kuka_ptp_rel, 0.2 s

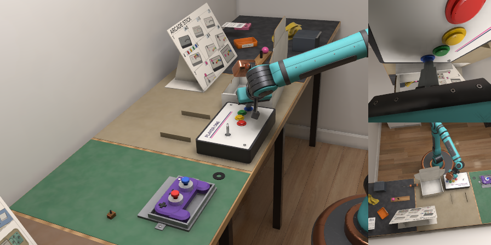R joints -39 -13 122 -48 67 96, 528 179 931, 55 -44 -71, 63 78 1, 0. Base. Camera -312 1335 1680, 62 -61 -49, -73 -68 -8

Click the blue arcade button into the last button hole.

PTP_REL {A1 0.15, A2 0.28, A3 -2.81, A4 1.11, A5 2.49, A6 -2.42}
GRIP(15.0)
